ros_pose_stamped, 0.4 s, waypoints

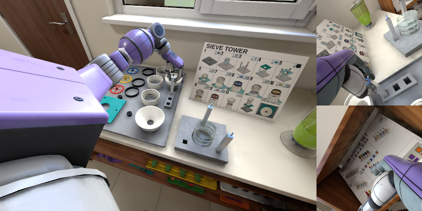R 264 -315 94, 98 21 0, 21 -98 0, 96, tips 15 -12 123, 21 106 124, 4 106 125, -13 107 122. L 557 425 129, 0 0 -100, -53 85 1, 12, tips 15 -32 125, 24 -60 125, 6 -59 126, -10 -40 65. Base. Head 50 46. Camera 149 61 499, 45 53 -72, 76 -65 0
right_pose: {position: {x: 0.2638, y: -0.3147, z: 0.0938}, orientation: {x: -0.704, y: -0.074, z: -0.703, w: 0.074}}
right_gripper: {position: 0.0960}
right_thumb: {thumb_x: 0.0149, thumb_y: -0.0121, thumb_z: 0.1231}
right_index: {index_x: 0.0211, index_y: 0.1057, index_z: 0.1242}
right_middle: {middle_x: 0.0040, middle_y: 0.1064, middle_z: 0.1253}
right_ring: {ring_x: -0.0125, ring_y: 0.1067, ring_z: 0.1216}
left_pose: {position: {x: 0.5566, y: 0.4246, z: 0.1291}, orientation: {x: 0.277, y: -0.961, z: -0.003, w: 0.002}}
left_gripper: {position: 0.0119}
left_thumb: {thumb_x: 0.0153, thumb_y: -0.0323, thumb_z: 0.1247}
left_index: {index_x: 0.0236, index_y: -0.0597, index_z: 0.1255}
left_middle: {middle_x: 0.0060, middle_y: -0.0588, middle_z: 0.1257}
left_ring: {ring_x: -0.0102, ring_y: -0.0402, ring_z: 0.0645}
base: {forward: 0.0000, left: 0.0000, turn_left: 0.000}
head: {pan: 0.869, tilt: 0.809}

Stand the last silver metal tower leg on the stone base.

right_thumb: {thumb_x: 0.0149, thumb_y: -0.0120, thumb_z: 0.1231}
right_index: {index_x: 0.0211, index_y: 0.1056, index_z: 0.1242}
right_middle: {middle_x: 0.0039, middle_y: 0.1063, middle_z: 0.1253}
right_ring: {ring_x: -0.0126, ring_y: 0.1067, ring_z: 0.1216}
left_pose: {position: {x: 0.5565, y: 0.4245, z: 0.1476}, orientation: {x: 0.277, y: -0.961, z: -0.003, w: 0.002}}
left_gripper: {position: 0.0000}
left_thumb: {thumb_x: 0.0154, thumb_y: -0.0411, thumb_z: 0.1224}
left_index: {index_x: 0.0225, index_y: -0.0549, index_z: 0.1243}
left_middle: {middle_x: 0.0057, middle_y: -0.0537, middle_z: 0.1236}
left_ring: {ring_x: -0.0102, ring_y: -0.0402, ring_z: 0.0602}
